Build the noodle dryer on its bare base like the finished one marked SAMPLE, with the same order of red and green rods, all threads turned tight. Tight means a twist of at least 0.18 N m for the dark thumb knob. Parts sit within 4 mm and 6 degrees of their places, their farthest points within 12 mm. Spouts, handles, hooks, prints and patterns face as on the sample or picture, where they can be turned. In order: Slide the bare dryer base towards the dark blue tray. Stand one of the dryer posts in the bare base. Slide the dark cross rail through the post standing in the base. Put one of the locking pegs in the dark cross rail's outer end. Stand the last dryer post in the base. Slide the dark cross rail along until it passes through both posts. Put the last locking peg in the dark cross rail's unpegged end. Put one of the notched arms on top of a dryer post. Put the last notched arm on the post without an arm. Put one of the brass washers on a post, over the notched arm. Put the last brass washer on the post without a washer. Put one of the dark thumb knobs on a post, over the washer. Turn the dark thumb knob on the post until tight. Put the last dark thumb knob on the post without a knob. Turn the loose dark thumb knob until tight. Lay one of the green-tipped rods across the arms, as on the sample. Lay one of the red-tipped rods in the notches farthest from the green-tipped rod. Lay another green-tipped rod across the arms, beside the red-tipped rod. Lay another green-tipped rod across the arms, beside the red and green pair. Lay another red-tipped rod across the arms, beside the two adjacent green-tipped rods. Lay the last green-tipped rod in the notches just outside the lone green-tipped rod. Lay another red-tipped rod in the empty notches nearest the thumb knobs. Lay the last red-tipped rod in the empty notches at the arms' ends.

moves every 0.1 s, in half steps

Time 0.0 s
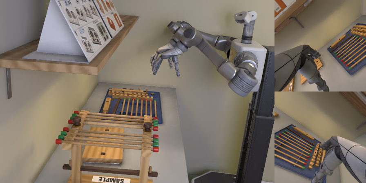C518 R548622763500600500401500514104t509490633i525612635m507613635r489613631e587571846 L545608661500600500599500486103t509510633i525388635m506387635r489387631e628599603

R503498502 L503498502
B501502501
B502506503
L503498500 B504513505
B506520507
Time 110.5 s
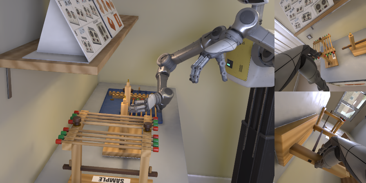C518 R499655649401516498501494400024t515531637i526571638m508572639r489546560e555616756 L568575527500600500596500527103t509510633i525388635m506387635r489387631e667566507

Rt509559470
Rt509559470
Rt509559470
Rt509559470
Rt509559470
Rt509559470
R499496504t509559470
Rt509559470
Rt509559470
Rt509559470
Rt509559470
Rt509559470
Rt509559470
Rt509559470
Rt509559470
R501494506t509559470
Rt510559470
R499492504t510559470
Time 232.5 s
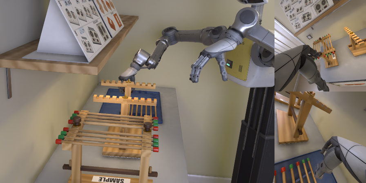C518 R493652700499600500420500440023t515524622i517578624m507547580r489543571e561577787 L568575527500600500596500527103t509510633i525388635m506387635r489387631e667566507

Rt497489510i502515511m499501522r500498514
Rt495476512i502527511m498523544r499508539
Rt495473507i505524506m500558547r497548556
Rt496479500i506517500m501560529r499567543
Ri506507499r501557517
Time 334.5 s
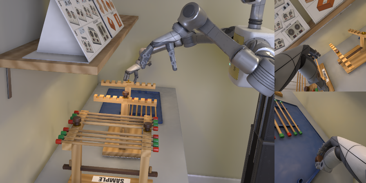C518 R499670809500600501409500458022t515531634i525568635m507570635r489563631e594579797 L526575559500600500600500493103t509510633i525388635m506387635r489387631e612566506

R460464402497482500500t501513496
R460466402498482499500t501513496
R460466402500482500500t500513497
R462464403500480500500t500513497
R462466403499480502500t500513497e453488466
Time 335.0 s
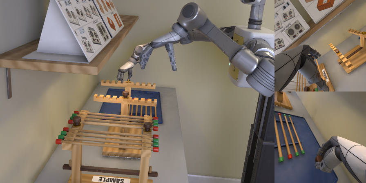C518 R488662783500600500418500443022t515531634i525568635m507570635r489563631e587575792 L525575558500600500600500493103t509510633i525388635m506387635r489387631e612566506

R462466403499482502500t500513496i499492498e454490464
R463468408500484500500t500513496e454496461
R467472419500484500500t500513496e457500461
R474476437499488502500t500513496
R484482454499492502500t500513497
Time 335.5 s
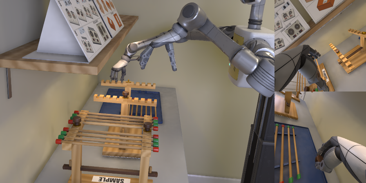C518 R478655761500600500427500432021t515532634i525568636m507570635r489563631e577572784 L525575558500600500600500493103t509510633i525388635m506387635r489387631e612566506

R493488475t500513497
R502496491500498500500t500513497
Rt500513496
Rt500513496
R502498501t500513496
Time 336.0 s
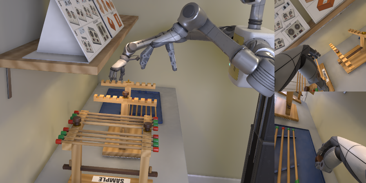C518 R477654758499600500428500430021t515532634i525568636m507570635r489563631e576572783 L525575558500600500600500493103t509510633i525388635m506387635r489387631e612566506

Rt500513496
Rt500513497 B499502500
Rt500513497 B494509500
Rt500513497 B488518500
Rt500513496 B481528501
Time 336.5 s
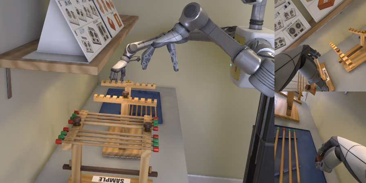C518 R479655754500600499428499430021t515532634i525568636m507570635r489563631e578572779 L528575555500600500600500493103t509510633i525388635m506387635r489387631e614566502

Rt500513496 B476537501
Rt500513496 B471545501
Rt500513496 B467550501
Rt500513497 B464554502
Rt500513497 B463556502
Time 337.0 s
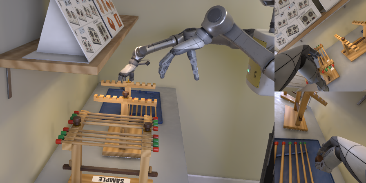C518 R493654729500600500428500430021t515532634i525568636m507570635r489563631e591572754 L542575529500600500600500493103t509510633i525388635m506387635r489387631e629566477

Rt500513497 B463557501
Rt500513496 B464556501
Rt499513496 B465553502
Rt499513496 B468548502
Rt499513496 B472541501
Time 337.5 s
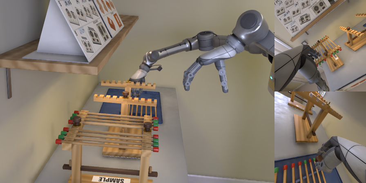C518 R510653695499600500429500430021t515532634i525568636m507570635r489563631e607572724 L561575495500600500600500494103t509510633i525388635m506387635r489387631e646566447

Rt499513497 B478534501
Rt499513497 B484525501
Rt499513497 B490516500
Rt499513496
Rt499513496
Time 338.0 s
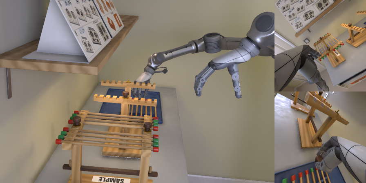C518 R516653685499600500429500430021t515532634i525568636m507570635r489563631e613572711 L566575486500600500600500494103t509510633i525388635m506387635r489387631e653566435

Rt499513496
Rt499513496
Rt499513497
Rt499513497
Rt499513497
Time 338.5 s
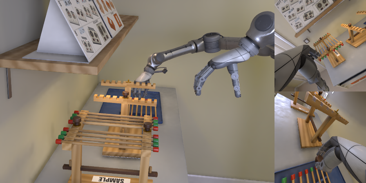C518 R516653686499600500429500430022t515532634i525568636m507570635r489563631e614572712 L566575487500600500600500494103t509510633i525388635m506387635r489387631e653566435

Rt499513496
Rt499513496
Rt499513496
Rt499513496
R500486493t499513497
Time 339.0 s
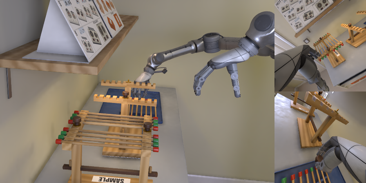C518 R515654686500600500429500430021t515532634i525568636m507570635r489563631e614572712 L566575487500600500600500494103t509510633i525388635m506387635r489387631e653566435

R494470481t499513497
R486450468500498500500t499513497
R479434457500496500500t499513496
R474420451500494503500t499513496
R475410447500492503500t499513496e472458470
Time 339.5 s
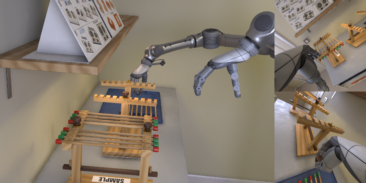C518 R510638676499600500431499427021t515532634i525568636m507570635r489563631e610566709 L566575487500600500600500494103t509510633i525388635m506387635r489387631e653566435

R477402446499490502500t499513496
R478400449499486502500t499513497
R476406445499484502500t499513497
R471414434500484500500t499513497
R473432426501484496500t499513496e450476416
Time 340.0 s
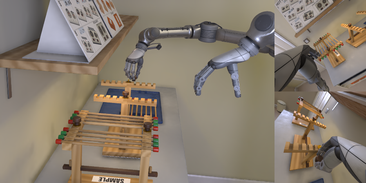C518 R502614660498600500441499419021t515532634i525568636m507570635r489563631e603556699 L566575487500600500600500494103t509510633i525388635m506387635r489387631e653566435

R478450422501484496500t499513496
R479468437501486498500t498513496
R476486462502490501500t498513496
R481496486t498513496
Rt498513496
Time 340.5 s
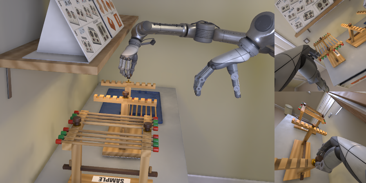C518 R496609648500600500449500414021t515532634i525568636m507570635r489563631e594554681 L566575486500600500600500494103t509510633i525388635m506387635r489387631e653566435

Rt498513497
Rt498513497
Rt498513497
Rt498513496
Rt498513496
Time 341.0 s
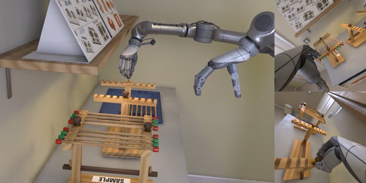C518 R496609648500600500449500414021t515532634i525568636m507570635r489563631e593554680 L566575486500600500600500494103t509510633i525388635m506387635r489387631e653566435

Rt498513496
Rt498513496
Rt498513496
Rt498513496
Rt498513497
Rt498513497
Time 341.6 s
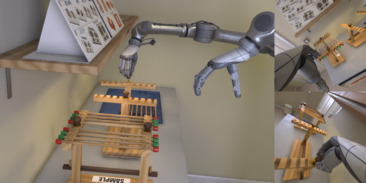C518 R496609648500600500449500414021t515532634i525568636m507570635r489563631e593554681 L566575487500600500600500494103t509510633i525388635m506387635r489387631e653566435

R508498503t498513497
Rt498513496
Rt498513496
Rt498513496
Rt498513496
R506500502t498513496
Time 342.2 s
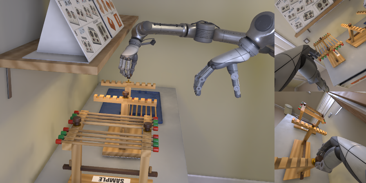C518 R496609649500600500449500414021t515532634i525568636m507570635r489563631e594554681 L566575486500600500600500494103t509510633i525388635m506387635r489387631e653566435

R506502502497498500500t498512496
R506504502t498512497
R506506502t498513497
R506508502t498513497m500496499
R505508504t498513496
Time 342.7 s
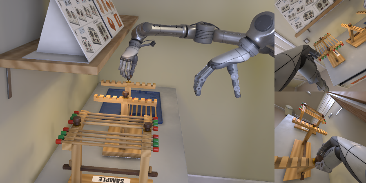C518 R496611649500600499450499414022t515532634i525568636m507570635r489563631e594556681 L566575486500600500600500494103t509510633i525388635m506387635r489387631e653566435

R503508502t498513496
R503508502t497512496
R504508501t497512496i499491497
R504506501t497512496
R506508502t497513497
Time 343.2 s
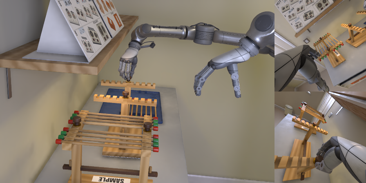C518 R496613649499600499449499414021t515531634i525567635m507570635r489563631e593557681 L566575486500600500600500494103t509510633i525388635m506387635r489387631e653566435

Rt498513497i499493498
R503498502t497513497
R503500502t497513497
Rt497513497
Rt497513497
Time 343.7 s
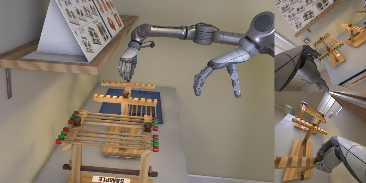C518 R496613649499600499449499414021t515531634i525568635m507570635r489563631e593557680 L566575486500600500600500494103t509510633i525388635m506387635r489387631e653566435

Rt497513497
R506500502t497513497
R506500502500502500500t497513497
R503500502501512498500t497512497
R503502502501526498500t497511497i499493498m500497499
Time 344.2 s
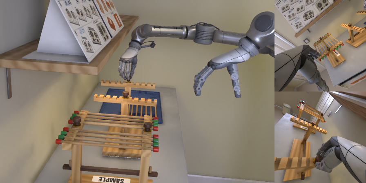C518 R496613649500600500447500415021t515531634i525568635m507570635r489563631e594557681 L566575486500600500600500494103t509510633i525388635m506387635r489387631e653566435

R503502502500544500500t497509497i499494498
R505502504500558500500t497509497
R505502504499570502500t497509497i499495498e521454535
R504502501499578502500t497513497i499493498
R506502499499580502500t498516496i499492498m499496499
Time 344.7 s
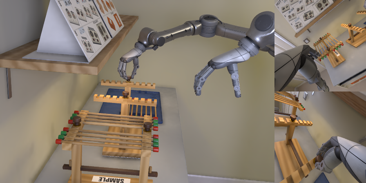C518 R496613649500600500408500461022t515531634i526568635m507570635r489563631e599547692 L566575487500600500600500494103t509510633i525388635m506387635r489387631e653566435

R506502499500582500500t498516496i499491498
R504502501500586500500t498516495m500495498
R503502502500592500500t498515496e480486453
R503502502500596500500t497513496
R503502502502600501500t497513497i498492498m500495499
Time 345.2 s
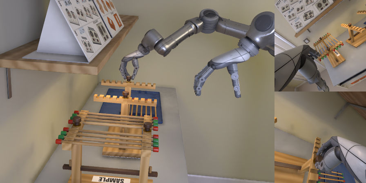C518 R496613649501600499405501532021t515532634i526568635m507570635r489563631e597540684 L566575487500600500600500494103t509510633i525388635m506387635r489387631e653566435

R503502502502596501500t497512497e462512410
R504502501503590500500t497512497i498493498m500496499
R504502501501578498500t497511497
R504502501501562498500t497509497i499494498m500497499
R505502504501538498500t497509498i499495498
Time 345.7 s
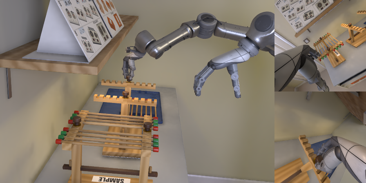C518 R496613648500600499455501589022t515530634i525567635m507569635r489563631e590544664 L566575486500600500600500494103t509510633i525388635m506387635r489387631e653566435

R505502504501516498500t497510497
Rt498513497i499494498
R506502502500502500500t498516496i499492498m499496499
Rt498517495i499491497m499495498
Rt498516495
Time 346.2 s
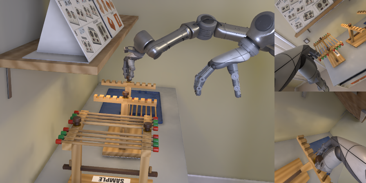C518 R496613648500600500458500591021t515532634i526568635m506570635r489563631e589545661 L566575486500600500600500494103t509510633i525388635m506387635r489387631e653566435

Rt498513497i499492498m500496499
R503502502500494500500t499506499i499497500m500498500
R504502505500486500500t500499500i500501500m500501500e502496507
R504502505500458500500r500501500
R505502504500424500500i500501500m500501500
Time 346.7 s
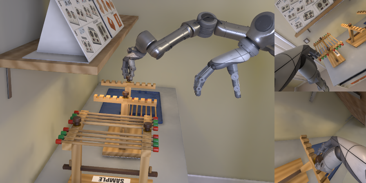C518 R495613648500600500446500584024t515530634i526569635m506570635r489564631e590543665 L566575486500600500600500494103t509510633i525388635m506387635r489387631e653566435

R505502504498402499500t500499500i500501500m500501500r500502500e532482595
R506500505497394500500t500498500i500502500m500503500r500503500
R505498504497392500500t499496500i500504500m500504500r500504500e531502580
R504498501497392500500
R504498501497400500500t500499500
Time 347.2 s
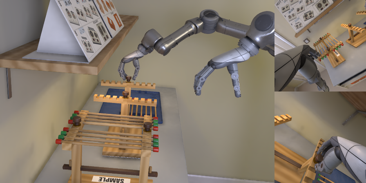C518 R496614649501600501400501508032t515526634i526573636m506574635r489568631e598540687 L566575487500600500600500494103t509510633i525388635m506387635r489387631e653566435

R502496501498410503500r500503500
R500496503498416503500i499501500r500506500
R502496504497416500500r500506500
R502496504498420499500
R503498502498430499500
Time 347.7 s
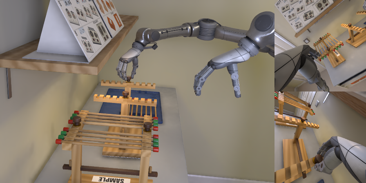C518 R495613649500600501428501431032t515526634i525575636m506575635r489575631e598551689 L566575487500600500600500494103t509510633i525388635m506387635r489387631e653566435

R506500499497446500500
R507500500497470500500
R507498500500490500500
R506496502
hold
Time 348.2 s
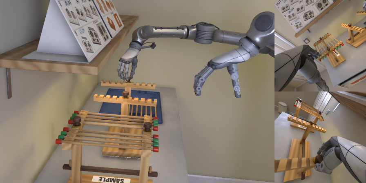C518 R496613649500600500442500419032t515526634i525575636m506575635r489575631e595556684 L566575487500600500600500494103t509510633i525388635m506387635r489387631e653566435

R503496502500504500500t500503500i500497500m500497500r500498500
R503496502500518500500t501505500i500494500m500495500r500495500e504488508
R503496502502538501500t501505500i500494500m500495500
R506496502502558501500t500502500i500498500m500499500r500496500
R507498500500572500500t502518495i499490497m500496498r500495500e521448523
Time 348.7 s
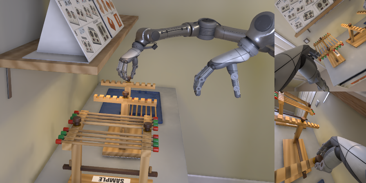C518 R496613649501600501419501441024t515530634i525570636m506571635r489569631e598550689 L566575487500600500600500494103t509510633i525388635m506387635r489387631e653566435

R506498502499578502500t503532487i498482493m500492496
R504498501499578502500t503532487i497481493m500491496e503444485
R503498500499582502500t503528489m500490496
R503498500500590500500t502526491m500490497r500498500
R502498501502598501500t502523492i498484495m500492498
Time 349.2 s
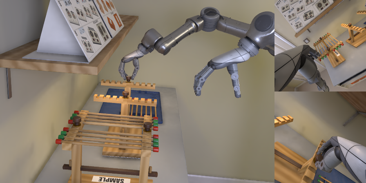C518 R496613649501600500401501513021t516533634i525570636m506570635r489565631e599537687 L566575486500600500600500494103t509510633i525388635m506387635r489387631e653566435

R503498502502602501500t501521493i499485496m500493498e468498425
R503498502502602501500t501518494i499487496m500494498
R502498501502600501500t500515496i498489497
R502498501501588498500t500512496i498490497m500495498e464532397
R504498501501572498500t500511497i498491497m500496498
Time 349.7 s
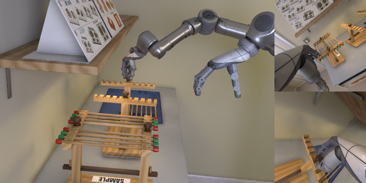C518 R495613649500600499445500583022t516532634i525570636m506570635r489564631e591539667 L566575486500600500600500494103t509510633i525388635m506387635r489387631e653566435

R506498502501548498500t500511497
R508498503501522498500t500513496
Rt500514496i499491497
Rt500513497m500496499
Rt500514496i499490497
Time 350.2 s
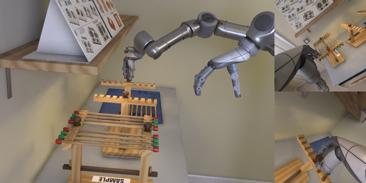C518 R496613649500600500458500591022t516532634i525570635m506570635r489564631e589542659 L566575487500600500600500494103t509510633i525388635m506387635r489387631e653566435

Rt500515496
Rt500514496
R502498501t500514496
Rt500513496
Rt500513497i498491498
Rt500513497
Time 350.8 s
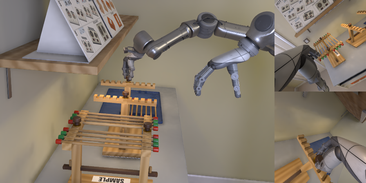C518 R496613648501600500458500591022t516532634i525570636m506570635r489564631e589543659 L566575486500600500600500494103t509510633i525388635m506387635r489387631e653566435

Rt500513497
Rt500509498i499493498m500497499
R503498502500494503500t500503499i500498499m500499499
R503498502500480503500t500499500i500501500m500501500
R504496505500450500500r500501500e513480549
R504498505500420500500t500499500i500501500m500501500r500502500
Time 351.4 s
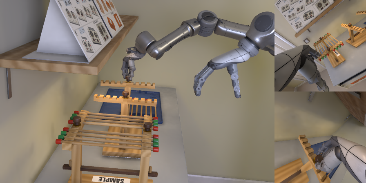C518 R495613648500600501443499582025t515530634i525571636m506571635r489564631e591540665 L566575486500600500600500494103t509510633i525388635m506387635r489387631e653566435

R504498505500400500500m500501500r500502500e530480591
R505500504498394499500t500497500i500503500m500503500r500504500
R505498504498392499500t500497500i500503500m500504500
R503500502497394500500m500502500e523512559
R503498502496404502500r500504500
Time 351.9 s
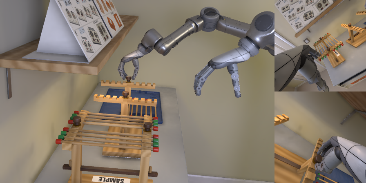C518 R496613649501600501400501503031t515527634i525574636m506575635r489569631e599537686 L566575487500600500600500494103t509510633i525388635m506387635r489387631e653566435

R502496501497414500500r500506500
R500496503499418502500e494566515
R502498504499418502500r500503500
R504500508498422499500
R503498502498432499500
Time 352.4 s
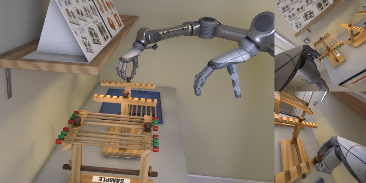C518 R495613649499600501425500434032t515527634i525575636m506574635r489575631e597551689 L566575487500600500600500494103t509510633i525388635m506387635r489387631e653566435

R506500499498450499500
R507500498498474499500
hold
hold
hold
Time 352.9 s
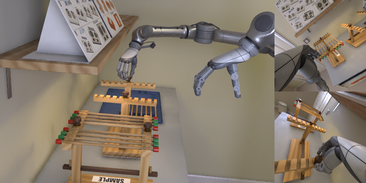C518 R495613648500600500442500419032t515527634i525575636m506574635r489575631e594556683 L566575486500600500600500494103t509510633i525388635m506387635r489387631e653566435

R505498504
R503498502500502500500t500502500i499497500m501499500r500499500
R504498501502514501500t501505500i499493500m501495500r500495500
R506498502502532501500t501505500
R508498503500552500500t500502500i500498499m500498500r500495500
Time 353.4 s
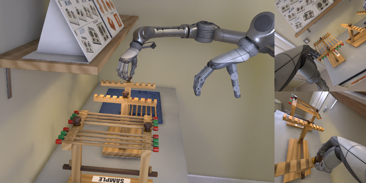C518 R495613649500600501433501426025t515529634i525570636m507570635r489571631e596554687 L566575486500600500600500494103t509510633i525388635m506387635r489387631e653566435

R508498503499568502500t501512497i499493497m499499499r500495500e519452529
R507498500499576502500t502524492i498486495m499496498e513438509
R506498499499580502500t503530489i498482494m500494497
R503498500499582502500t502527490i498481494e498476486
R503498500500590500500t502527490i498479493m500494498r500498500
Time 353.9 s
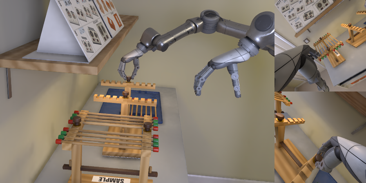C518 R496613649500600500401500484020t516533634i525571636m507569634r489566631e600541690 L566575486500600500600500494103t509510633i525388635m506387635r489387631e653566435

R502498501502598501500t502525490i497480493
R502498501502604501500t502523492i497482495
R503498500502604501500t501520493i497484495m500496499
R503498500502600501500t501518494i498485496
R503498500503590500500t501516495i498487496m500497499e466526398
